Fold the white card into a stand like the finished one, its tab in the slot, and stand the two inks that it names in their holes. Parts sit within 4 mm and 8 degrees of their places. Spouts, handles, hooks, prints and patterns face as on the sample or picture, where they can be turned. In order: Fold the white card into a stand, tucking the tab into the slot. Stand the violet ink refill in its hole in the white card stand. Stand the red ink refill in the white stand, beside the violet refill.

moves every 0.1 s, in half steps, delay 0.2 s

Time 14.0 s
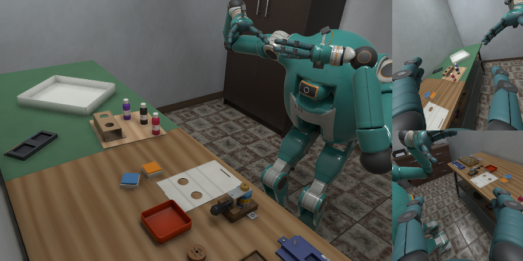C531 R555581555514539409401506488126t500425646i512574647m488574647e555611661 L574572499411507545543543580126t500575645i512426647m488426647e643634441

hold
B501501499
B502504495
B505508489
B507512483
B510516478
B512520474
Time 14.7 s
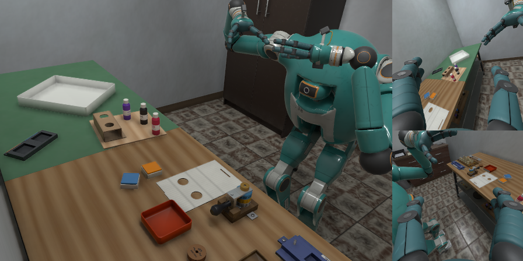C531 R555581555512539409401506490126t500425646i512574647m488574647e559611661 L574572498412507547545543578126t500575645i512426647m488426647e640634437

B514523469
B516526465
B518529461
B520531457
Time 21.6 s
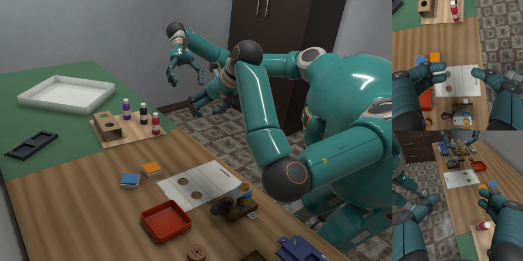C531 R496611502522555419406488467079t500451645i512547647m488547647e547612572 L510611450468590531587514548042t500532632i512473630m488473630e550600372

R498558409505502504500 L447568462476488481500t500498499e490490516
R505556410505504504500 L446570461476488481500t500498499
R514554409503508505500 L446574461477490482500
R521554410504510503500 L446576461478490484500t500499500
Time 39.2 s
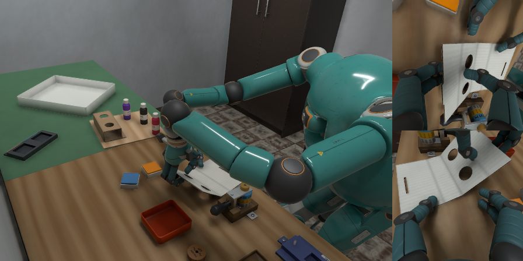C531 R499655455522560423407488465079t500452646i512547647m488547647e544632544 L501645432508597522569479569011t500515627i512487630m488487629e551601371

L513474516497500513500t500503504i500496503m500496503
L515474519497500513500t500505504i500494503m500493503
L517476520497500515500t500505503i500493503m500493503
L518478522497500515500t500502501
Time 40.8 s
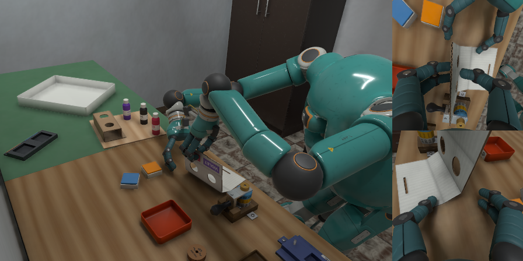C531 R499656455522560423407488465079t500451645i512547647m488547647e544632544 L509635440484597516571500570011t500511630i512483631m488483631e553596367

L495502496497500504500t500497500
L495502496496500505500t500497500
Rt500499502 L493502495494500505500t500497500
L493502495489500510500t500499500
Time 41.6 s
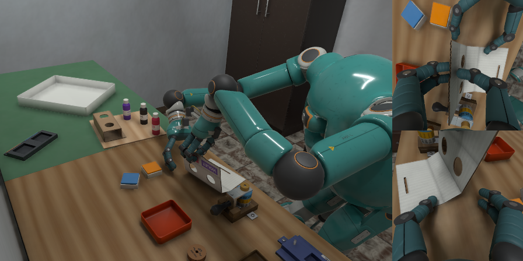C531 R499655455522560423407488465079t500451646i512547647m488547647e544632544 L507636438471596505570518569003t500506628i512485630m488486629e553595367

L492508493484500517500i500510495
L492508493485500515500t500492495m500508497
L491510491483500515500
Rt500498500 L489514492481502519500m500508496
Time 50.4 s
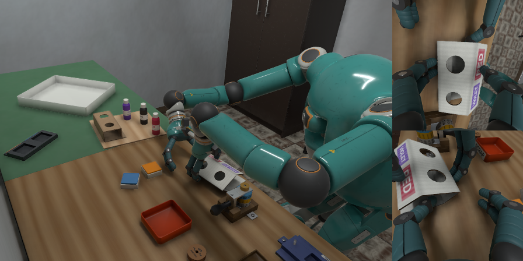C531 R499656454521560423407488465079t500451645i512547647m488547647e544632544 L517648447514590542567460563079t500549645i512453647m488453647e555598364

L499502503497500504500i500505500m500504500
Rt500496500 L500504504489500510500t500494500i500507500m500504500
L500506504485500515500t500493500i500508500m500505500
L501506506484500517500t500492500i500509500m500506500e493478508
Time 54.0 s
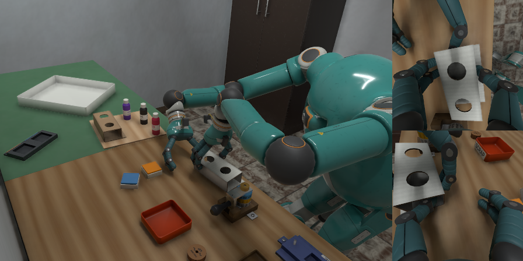C531 R499655455522560423407488465079t500452646i512547647m488547647e544632544 L520650454484598515590508544066t500542645i512456647m488461647e549591373

L496504509497506508500t500494499i500511499m500501500
L498504505499494507500t500489499i500515499m500506499
L501504502498490505500t500482498i500520498m500511499
L503504501498488505500t500481497i500521497m500512498
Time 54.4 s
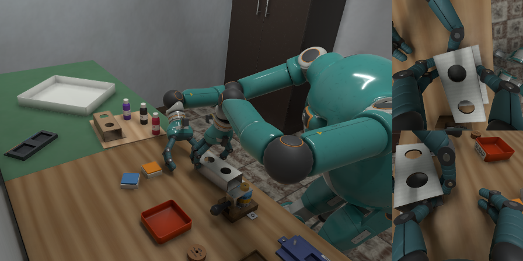C531 R499655454522560423407488465079t500451646i512547647m488547647e544632544 L520650455480597514590513541068t500543645i512454647m488461646e549591374

L504504500498488505500t500484498i500518498m500510499
L504506498497488506500t500488499i500515499m500509499e496494509
L504506498496488505500t500490499i500514499m500507499
Rt500499500 L504506498496486505500t500491499i500513499
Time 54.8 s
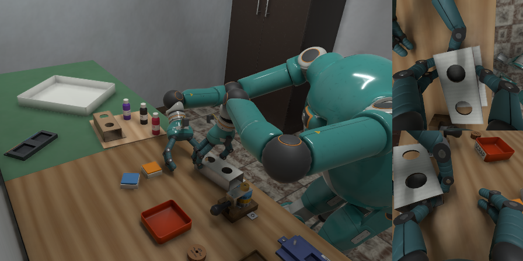C531 R499656454522560423407488465080t500450646i512547647m488547647e544632544 L521651455475596510586517549067t500541645i512454647m488461647e548591375

L505508497497486506500t500492499i500515498m500507499
L504508498496490505500t500493500
L504506498496494502500i500513499
Rt500500501 Lt500494500i500512499
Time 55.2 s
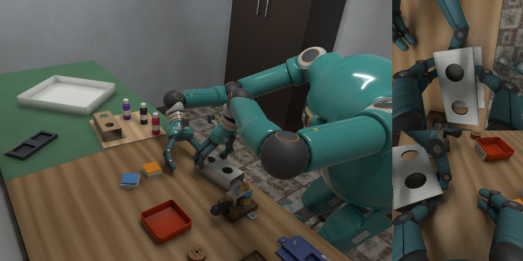C531 R499656454522560423407489465081t500450645i512547647m488547647e544632544 L521651455472596506581520554066t500541645i512455647m488460646e547590376

Rt500501501 Li500513499
Li500514499
Rt500502501 L497502499500500500500m500507500
hold
Rt500503501
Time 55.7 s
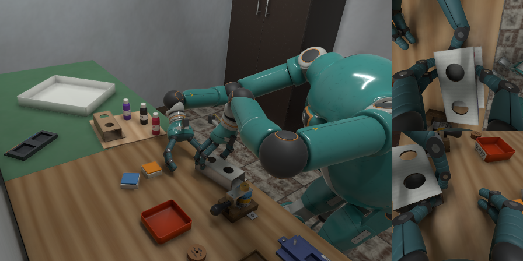C531 R499656454522560423407489465081t500449645i512547647m488547647e544632544 L522651455472596506581520555067t500541645i512455647m488460647e547590377

hold
Rt500503502 L497502499500500500500
Li500511499m500506499
Rt500504501
Rt500504501
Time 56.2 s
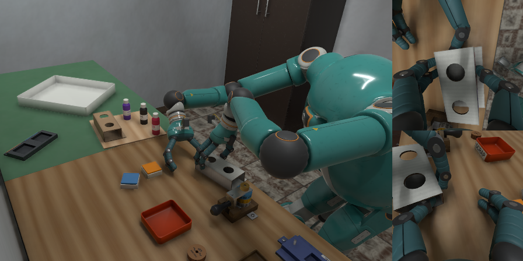C531 R500656454522560423407489465080t500450646i512547647m488547647e544632544 L521651455473596507581519556067t500542645i512456647m488461647e548590376

Lt500494500i500509499m500504499
Rt500504501 L500504500496500502500t500498500i500503500m500501500
L502506499t500501500i500499500m500499500
Rt500505501 Lt500502500i500498500m500498500
L499504498498500501500t500504500i500498500m500498500
Lt500505500i500497500m500497500
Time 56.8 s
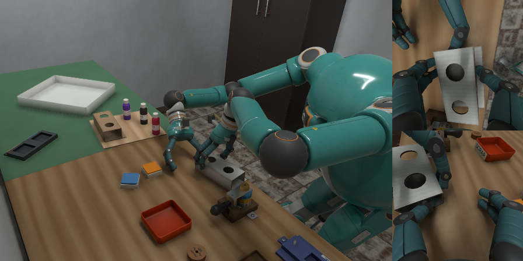C531 R500656454522560423407489465080t500450646i512547647m488547647e544632544 L522651455472596506581520555070t500543645i512453647m488459647e547590377

Lm500497500
Rt500505501 Lt500502500
Lt500501500i500501500m500497500
Li500503500
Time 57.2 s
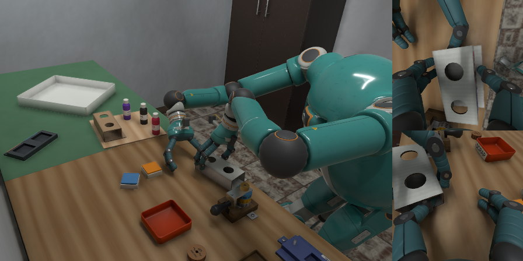C531 R500656454522560423407489465080t500451646i512547647m488547647e544632544 L522651455471596505581521555078t500548645i512450647m488455647e547590377

L496500500
Rt500506500
L497500499
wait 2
Li500501499
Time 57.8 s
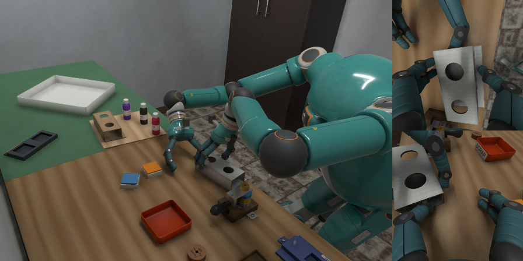C531 R500656454522560423407489465080t500451645i512547647m488547647e544632544 L522651454471596505581521555078t500548645i512452647m488454647e547590377

Rt500506501 Li500502499
L495504498
L492504497
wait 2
Li500500501
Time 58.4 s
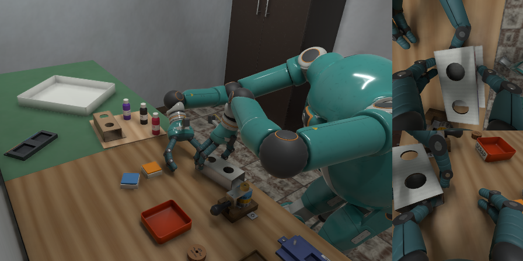C531 R500656454522560423407489465080t500451645i512547647m488547647e545632544 L521651454471596505581521555077t500548645i512453646m488454647e547590377

Rt500506502
L496502502i500499500
L498502505
L499502507
L499502507
L498502505i500502500
Rt500507500
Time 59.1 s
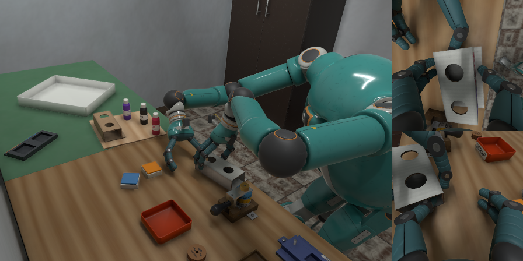C531 R500656454522560423407489465080t500451646i512547647m488547647e544632544 L522651455471596505581521555079t500548645i512451646m488454647e547590378

L497502504
Li500504501
Li500505501
Li500506501
L500502504i500507500
L501502506
L504502507i500508500
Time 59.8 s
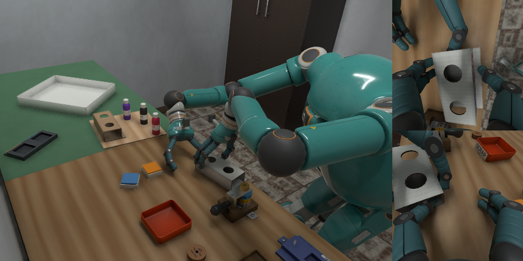C531 R500656454522560423407489465079t500451645i512547647m488547647e544632544 L522651456471596505580521556079t500548645i512450647m488454647e547590378

Li500509500
L501502506i500511500
Li500512500
Rt500507501 Li500513500
Li500514500
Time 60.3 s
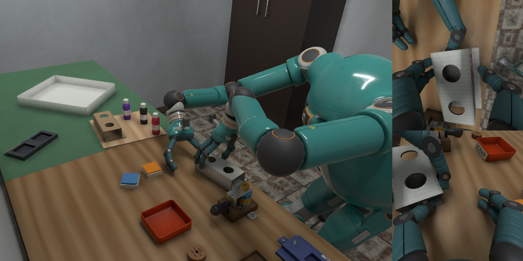C531 R500656454522560423407489465080t500451645i512547647m488547647e544632544 L522651456471596505580521556080t500548645i512448647m488452647e546591379

L499502503i500515500
R495536503 L494502497
R496532502 L490500494i500516499
R496526502 L489500492
R496514502 L490494494
R501500502502500512500 L494486497
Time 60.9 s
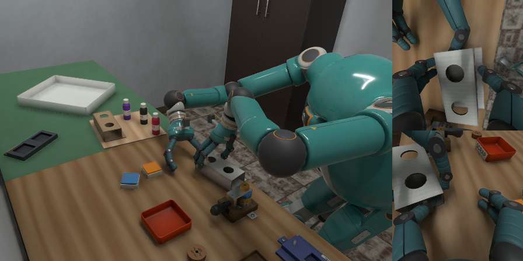C531 R500656454522560423407489465079t500451646i512547647m488547647e544632545 L521651455471596505580521556076t500548645i512456646m488453647e547590377

R497488508 L496472497i500506500
R489480517 L500458500i500503500
R480476526t500497499 L500450500i500495501
R475472531t500495499 L500448500i500491501
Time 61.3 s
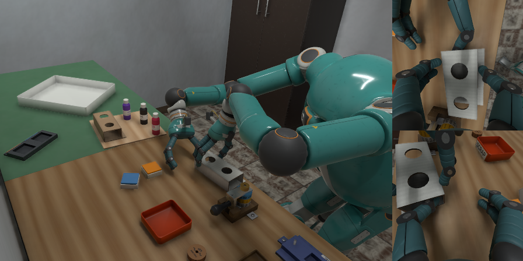C531 R499653456519562424408485465073t500457646i512547647m488547647e544631547 L520645454471596505581521555073t500548645i512463646m488453647e547587377

R478474527t500495499 L498458501i500492500
R489486514t500497500 L498480501i500495500
R497498504 Li500497500
Rt500499500
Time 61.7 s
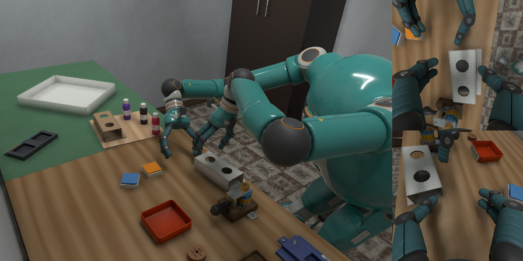C531 R495648461518562424408484465079t500452646i512547647m488547647e543627549 L520636454471596505581521555078t500548645i512454647m488453647e548583377

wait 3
R500502500 L503502501
hold
hold
R500502500
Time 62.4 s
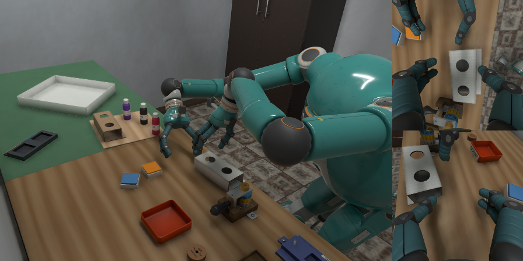C531 R495648461518562424408484465079t500451645i512547647m488547647e543627549 L520637454471596505581521555078t500548645i512453647m488453647e548583377

hold
R500500500t500503500i500496500m500496500 L502500499
R495482507500498500500t500512500i500488500m500488500 L504496498
R490458516i500488500m500488500 L504490495
R482434527t500510500i500489500m500489500 L507482492
R477420534500502500500t500504500i500495500m500495500 L511478490
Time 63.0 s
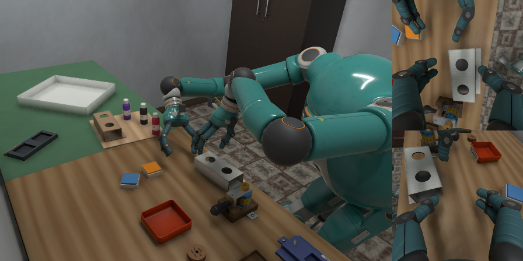C531 R494644463519562424408484464061t500460646i512538647m488538647e542625549 L521636454472596505581521555078t500548645i512453647m488453647e548582376

R472426542500508500500t500504500i500496500m500496500 L512472489
R472446546500514500500t500506499i500496499m500496499 L515470485
R474468545501524502500t500502500i500498500m500498500 L518470479502500499500
R476484540499532503500t500505499i500496499m500496499 L523474475505500497500
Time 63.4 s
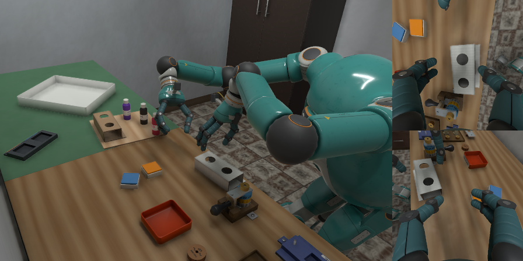C531 R488629472514562423406484469049t500467645i512532646m488532646e540617553 L523630451471596505581521555078t500548645i512453647m488453647e550579374

R476496540499534503500t500499500i500500501m500500501 L528482472509502495500
R475498542498534501500 L529490469512504496500
R473500543498536501500 L530494466512504496500
R472502542501536502500i500501500m500501500 L530494466512504494500e544494450
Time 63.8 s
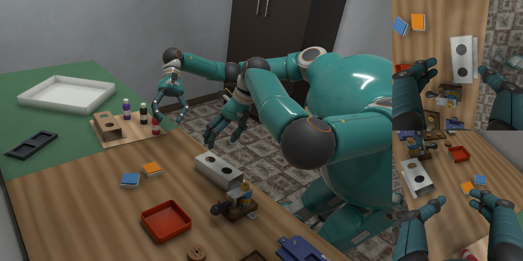C531 R481626482491561421402482497047t500468645i512531647m488531647e544618564 L530625444474596513582516555078t500548645i512453647m488453647e556578365

R474500541501534502500 L531494468512504494500
R475500542499534503500 L530496466512504496500
R473502543499536503500 L530498466512504496500
R473502543499536503500 L530496466512504494500
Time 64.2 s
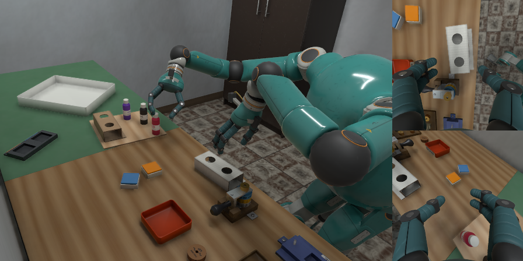C531 R475626491470561427405480522048t500467645i512532647m488532647e549618572 L537624437477595522584508553078t500548645i512453647m488453647e567577354

R474500541498534501500 L530494466512504494500
R474502541500534500500 L530496466512504496500
R472500542501536502500 L530496466512504496500
R472500542499536503500 L530496466511504494500
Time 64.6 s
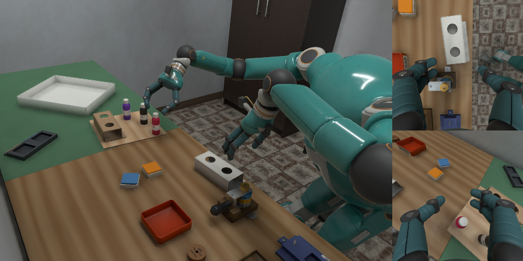C531 R469626501451560437414479546048t500467645i512532647m488532647e553618578 L543623430481593531586500551078t500548645i512453647m488453647e581576344

R472500542499536503500 L530496466511504494500
R472502542501536502500 L530496466512504494500
R474500541501534502500 L531496464513504495500
R472500542499534503500 L531496464512504496500
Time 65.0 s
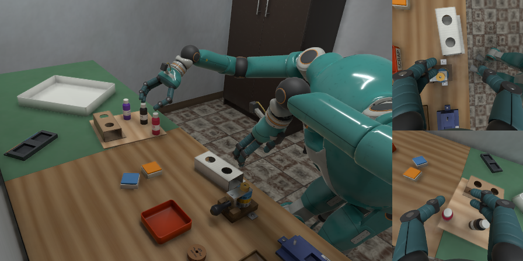C531 R463626510435559452430478567048t500467645i512532647m488532647e556617582 L550622423486591540587492548078t500548645i512453647m488453647e597572338

R472502542499536503500 L530496466511502494500
R471502540499536503500 L530496466511504494500
R471500540501536502500 L530496466512504496500
R471500540500536500500 L528496467512504496500
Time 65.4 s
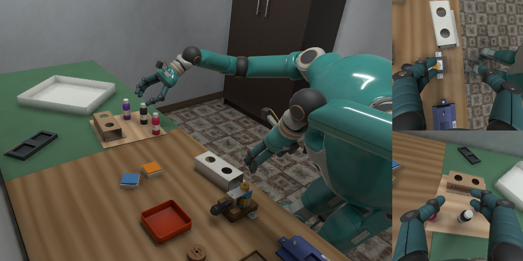C531 R456626520424557470450477583048t500467645i512532647m488532647e556617582 L557621416490587548588485545078t500548645i512453647m488453647e614567336

R471500540498536501500 L527498470511504494500
R471502540499536503500e487512480 L523498475509502495500
R467504537501534502500e484512474 L518498479507502496500
R465508532501530502500 L516498483505502497500
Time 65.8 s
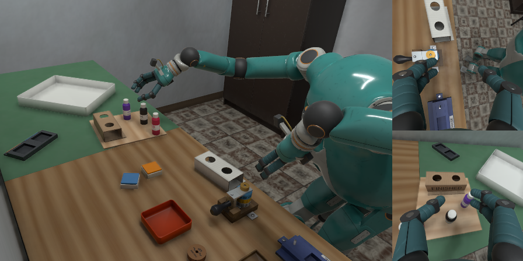C531 R451626528418557488471478593048t500467645i512532647m488532647e554618578 L562621411494584554588480542078t500548645i512453647m488453647e627562338

R461516520501520502500 L511498487504502498500
R460526510 L509500491504502498500
R472518503
R489508501
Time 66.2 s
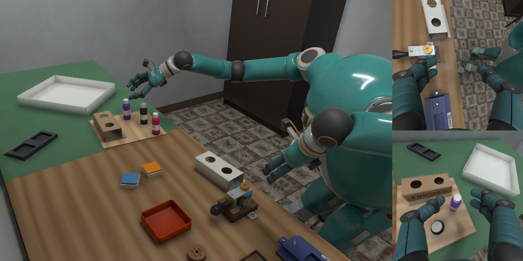C531 R443630533417556501485477596048t500467645i512532647m488532647e550620573 L564620408496582557589477540078t500548645i512453647m488453647e632561339

hold
hold
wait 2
R500498500 L500498500
hold
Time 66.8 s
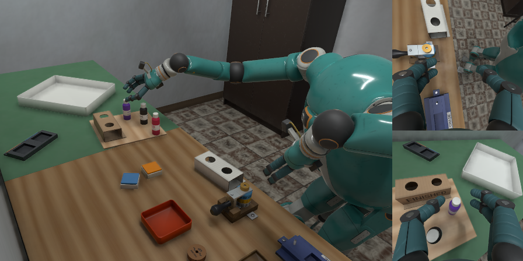C531 R441631533417556501485477596048t500467645i512532647m488532647e549620572 L564620408496582557589477540078t500548645i512453647m488453647e632561339

R499498498
hold
hold
hold
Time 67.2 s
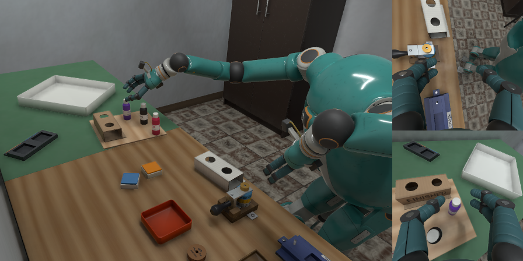C531 R441630533417556501485477596048t500467645i512532647m488532647e549620572 L564620408496582557589477540078t500548645i512453647m488453647e632561339

R497506499500514496500t500504501i500495500m500495500
R495514498499526489500
R495518494500532487500t500503499i500497499m500497499e473486457 L499500498
R495518496501530488500t500511497i500491498m500491498e474476462
R496522497500522491500t500501500i500499500m500499500e481478476
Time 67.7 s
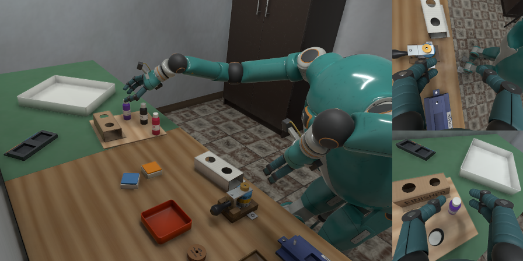C531 R441632533421560510496478597041t500470646i512528647m488528647e545618566 L564620408496582557589477540078t500548645i512453647m488453647e632561339

R497532499499514494500e489484488
R500536500e497490499
R500534500500502500500e501492506
R500524500e501498506
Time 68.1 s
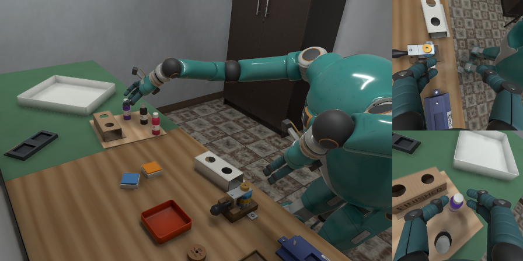C531 R440638533427564522509478597036t500473645i512526646m488526646e543614562 L564620408496582557589477540078t500548645i512453647m488453647e632561339

R500508500
hold
hold
Rt500504500i500496500m500496500
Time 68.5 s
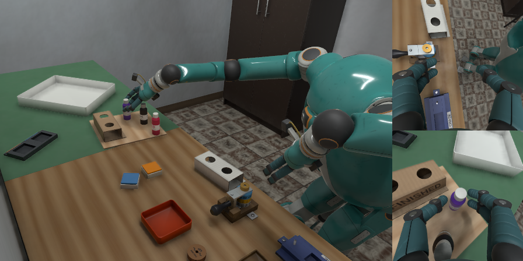C531 R440642533427564522510478597037t500472646i512527647m488527647e543614563 L564620408496582557589477540078t500548645i512453647m488453647e632561339

Rt500505500i500495500m500495500
Rt500505500i500495500m500495500
Rt500505500i500495500m500495500
Rt500505500i500495500m500495500
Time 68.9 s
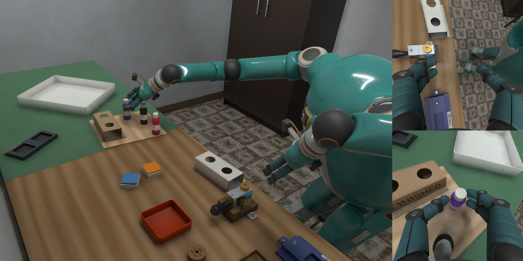C531 R440642533427564522510478597028t500477645i512522647m488522647e543614563 L564620408496582557589477540078t500548645i512453647m488453647e632561339

Rt500505500i500495500m500495500
Rt500501500i500499500m500499500
Rt500504498i500497499m500497499
Rt500508497i500495498m500495498
Rt500509497i500493498m500494498
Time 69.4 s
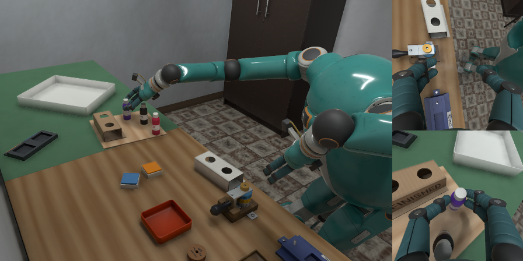C531 R440642533427564522510478597023t500479646i512520647m488520647e543614563 L564620408496582557589477540078t500548645i512453647m488453647e632561339

Ri500494498m500494498
Rt500509497i500493498m500493498
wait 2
R500478500
R500452500
R500422500
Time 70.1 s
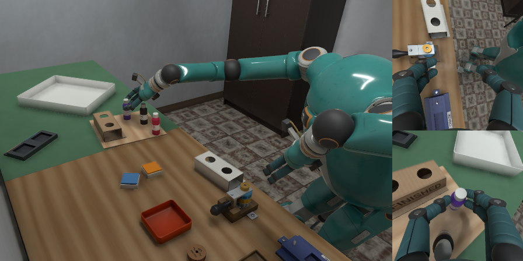C531 R440642533427564522510478597022t500480645i512519647m488519647e543614563 L564620408496582557589477540078t500548645i512453647m488453647e632561339

R502406499
R507398492
R519408484502496499500
R541438465502484499500
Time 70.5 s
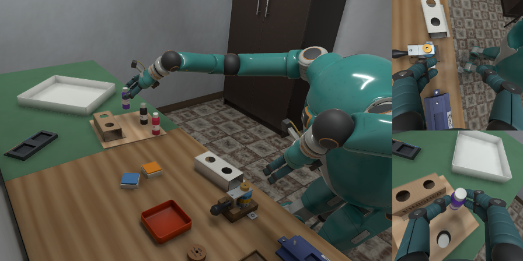C531 R441622532426564522510478597022t500480645i512519647m488519647e541604563 L564620408496582557589477540078t500548645i512453647m488453647e632561339

R558472447500472500500
R569496437500468500500
R573506433500466500500
R577510431500466500500
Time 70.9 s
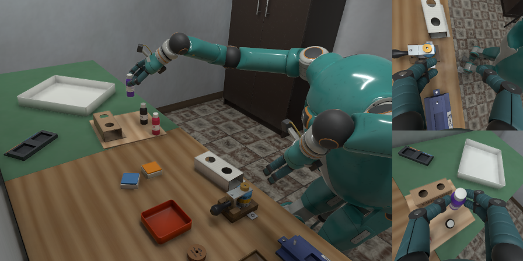C531 R450613524424564511496478597022t500480645i512519647m488519647e543602568 L564620408496582557589477540078t500548645i512453647m488453647e632561339

R579512430500468500500
R577510431499468498500e510520511
R574508430499468498500
R573510428499468498500
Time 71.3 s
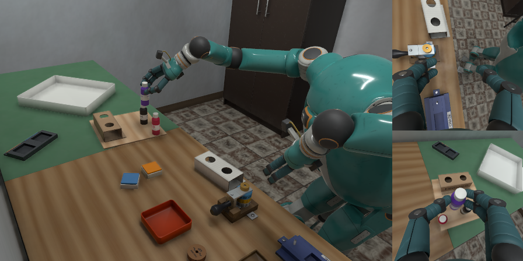C531 R466615508423564493472477593022t500480645i512519647m488519647e545605572 L564620408496582557589477540078t500548645i512453647m488453647e632561339

R574508430500466500500
R576510429500466500500
R576508429500468500500
R574508430499468498500
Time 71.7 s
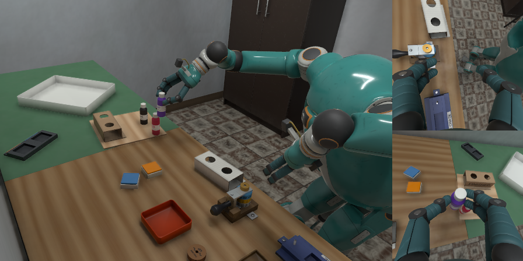C531 R482617492428564474450477584022t500480645i512519647m488519647e546608572 L564620408496582557589477540078t500548645i512453647m488453647e632561339

R574508430500466500500
R574510430500466500500
R573508428500468500500
R573508428500468500500
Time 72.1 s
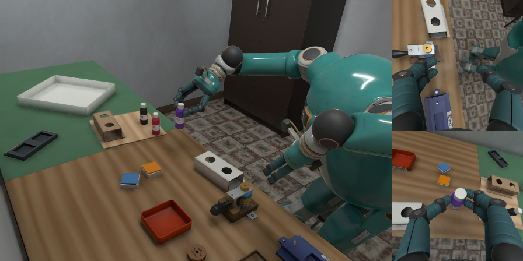C531 R499619476436564458431477569022t500480645i512519647m488519647e544611568 L564620408496582557589477540078t500548645i512453647m488453647e632561339

R574508430499466498500
R574508430499466498500
R574508430498468501500
R573510428500468500500
